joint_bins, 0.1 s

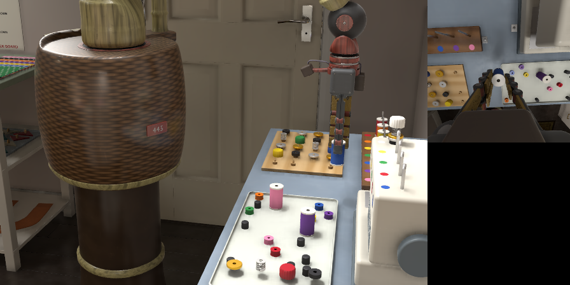R joints -27 30 39 82 -2 29 -5, 550 264 150, 1 -1 -100, 56 -83 2, 29. Torso joints 363. Base. Camera 1300 -800 608, -70 63 -34, 67 74 -1

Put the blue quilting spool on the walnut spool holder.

120 131 126 124 128 132 136 50 128 128 128 128
